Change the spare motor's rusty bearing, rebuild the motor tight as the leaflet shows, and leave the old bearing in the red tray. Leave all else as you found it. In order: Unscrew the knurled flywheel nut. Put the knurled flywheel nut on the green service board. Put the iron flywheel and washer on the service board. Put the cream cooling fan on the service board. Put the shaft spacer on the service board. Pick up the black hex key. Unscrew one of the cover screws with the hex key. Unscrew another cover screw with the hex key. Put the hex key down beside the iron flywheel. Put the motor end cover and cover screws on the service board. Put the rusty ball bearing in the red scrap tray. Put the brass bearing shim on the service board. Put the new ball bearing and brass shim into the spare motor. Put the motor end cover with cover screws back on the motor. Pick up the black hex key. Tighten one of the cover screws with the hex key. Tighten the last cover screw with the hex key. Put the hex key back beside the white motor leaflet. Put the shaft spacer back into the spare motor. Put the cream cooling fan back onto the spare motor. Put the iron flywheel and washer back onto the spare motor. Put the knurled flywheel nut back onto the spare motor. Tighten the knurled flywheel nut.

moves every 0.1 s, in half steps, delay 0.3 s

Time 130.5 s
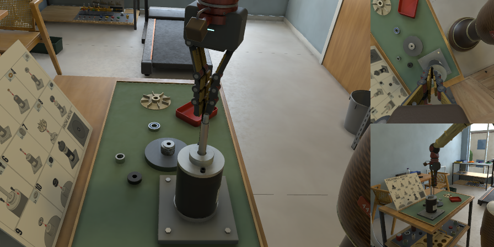C535 R513579380500600500592500462003e604456386

R495500496499378502500
R497500495499378502500
R498500493500378500500
R499500492502378501500
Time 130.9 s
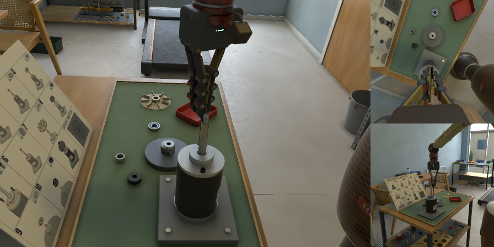C535 R512579380500600500587500548003e602457386

R502500491500376500500
R505500491499376502500
R505498494499388502500
R504492495500446500500
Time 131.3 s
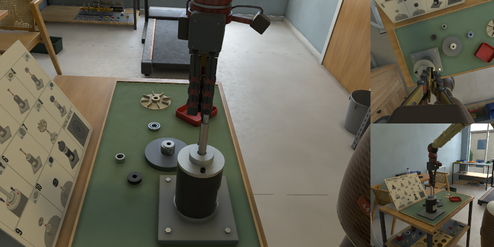C535 R511579378500600500505500600003e602457385

R501486498500512500500
R500486503500568500500
R501492508499604502500
R502496510499620502500
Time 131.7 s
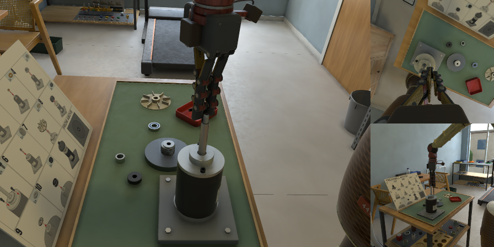C535 R511579377500600500449500586004e602457385

R502496510499622502500
R504496508500620500500
R507496508500620500500
R508496506499622502500
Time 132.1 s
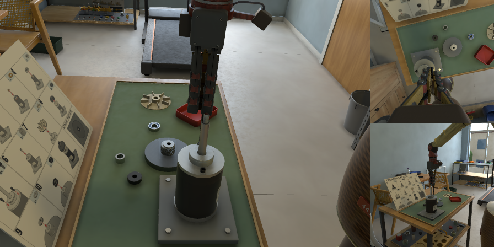C535 R511578379500600500513500599003e603456385

R509496505499622502500
R510496503498622499500
R512498502498622499500
R510498500500622500500
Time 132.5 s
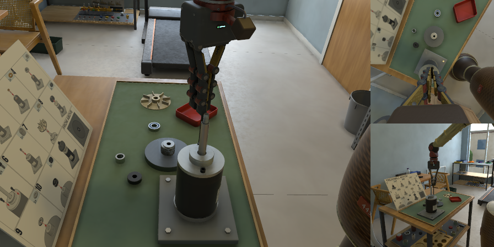C535 R512578380500600500585500552003e603456386

R511496499500622500500
R511496496500622500500
R508498496500610500500
R504504498500554500500
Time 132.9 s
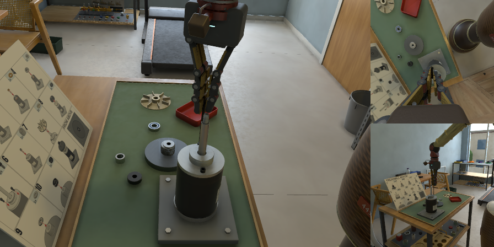C535 R513578380500600500594500466003e604455386

R502510501500498500500
R502508501500482500500
hold
hold
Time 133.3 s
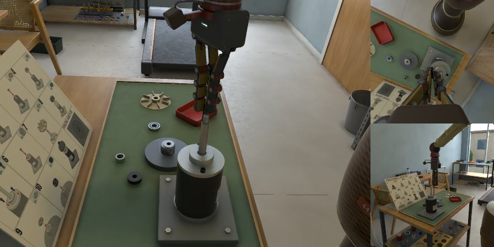C535 R515579380500600500552500414003e605455386

R500500503500450500500
R496500505500400500500
R495500503500380500500
R493500502500378500500
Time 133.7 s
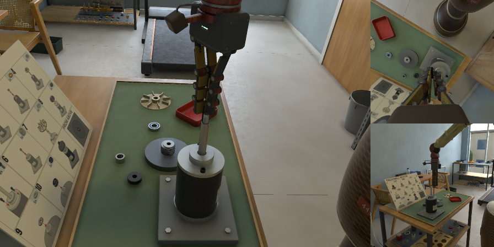C535 R514579380500600500560500420003e605455386

R494500501502376501500
R494500498500376500500
R495500496500376500500
R495500496500376500500
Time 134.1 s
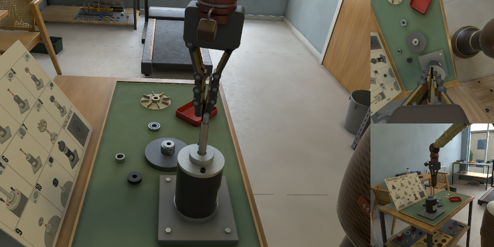C535 R513579381500600500600500494003e603456386

R497500495500376500500
R498500493500376500500
R499500492500376500500
R502500491500378500500
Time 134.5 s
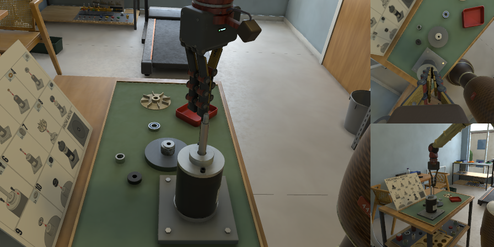C535 R511579380500600500567500575003e602456386

R505500491500378500500
R506498492499388502500
R504492495499442502500
R500486500500508500500
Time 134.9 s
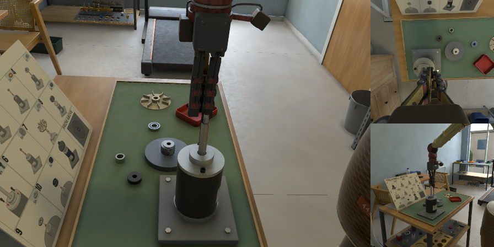C535 R511579378500600500495500600003e602457385

R499486504498568499500
R499490507499604502500
R502496510499618502500
R504496508500620500500
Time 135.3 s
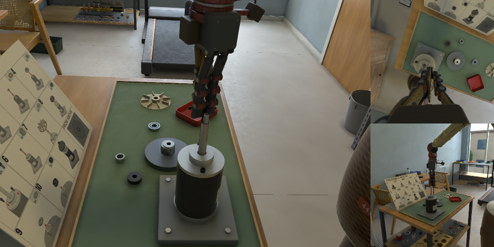C535 R511578377500600500455499589003e602456385

R507498508498622499500
R507498508500622500500
R507496508499622502500
R509496505499622502500
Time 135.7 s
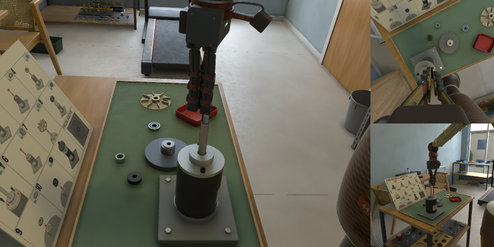C535 R511578379500600500534500594003e603456385

R510496503500622500500
R512496502500622500500
R510496500500622500500
R511498499499622502500
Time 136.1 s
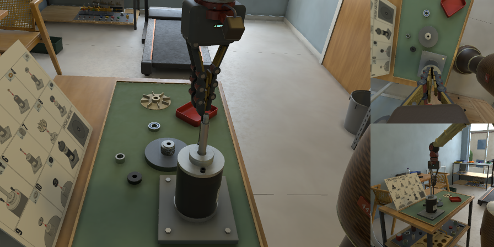C535 R512578380500600500598500521003e604455386

R509498495499622502500
R508498493500610500500
R504502498500554500500
R502508501500490500500
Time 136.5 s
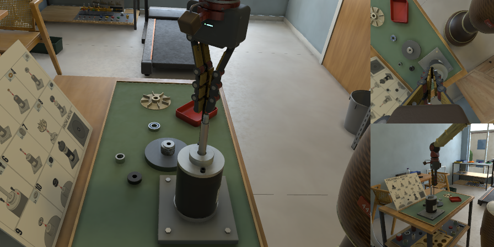C535 R514578380499600500577501437003e605455386

R499508504500432500500
R496504505500396500500
R495500503500382500500
R495500503500378500500
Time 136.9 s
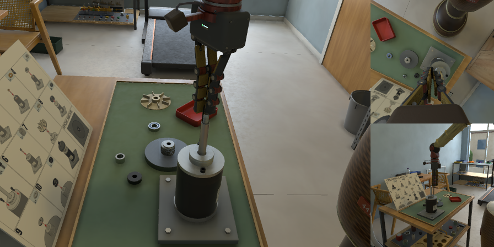C535 R514579380500600500555501417003e605455386

R494500501500376500500
R493500499500376500500
R494500498500378500500
R495500496500378500500
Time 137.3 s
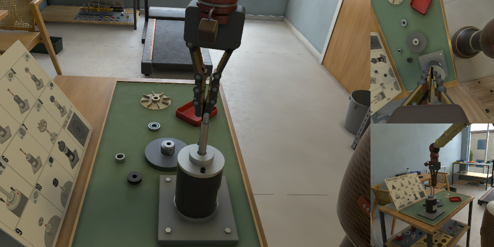C535 R513579381500600500600500494003e603455386

R498500493502376501500
R499500492502376501500
R499500492500378500500
R501500493498378499500
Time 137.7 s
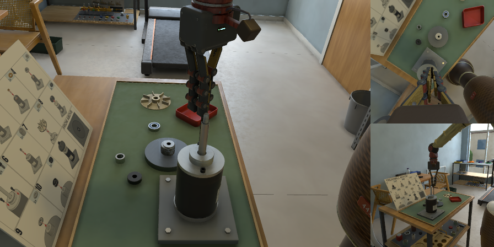C535 R511579380500600500567500575003e602456386

R503500493500376500500
R506498492499388502500
R504492495499444502500
R503486500500510500500
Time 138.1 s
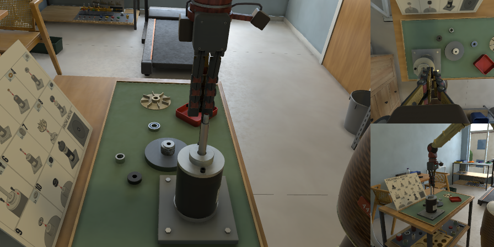C535 R511579378500600500483500599003e601456385

R499486504500568500500
R499492507499604502500
R502496510499618502500
R504496508499622502500
